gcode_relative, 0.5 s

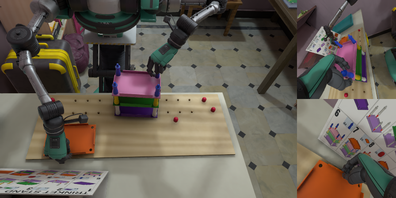R 678 -110 42, -24 0 -97, 97 0 -24, 0, tips 15 40 124, 24 52 126, 6 54 124, -10 40 62, -21 40 56. L 379 240 202, 2 2 -100, -50 87 1, 29, tips 15 -25 124, 24 -69 126, 6 -69 125, -10 -40 66, -21 -39 60. Camera 1029 158 862, -60 5 -80, 1 100 5

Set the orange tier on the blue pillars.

T1 G91 G1 X-0.1 Y0.1 Z97.4 A-0.1 B0.4 C-0.5 S0.0
T1 M100 (middle) -0.2 -1.1 0.2
T1 M100 (ring) 0.1 0.4 -2.9
T1 M100 (little) -0.7 1.1 -3.3
T2 G91 G1 X0.2 Y0.5 Z29.5 A0.0 B0.0 C1.3 S28.5
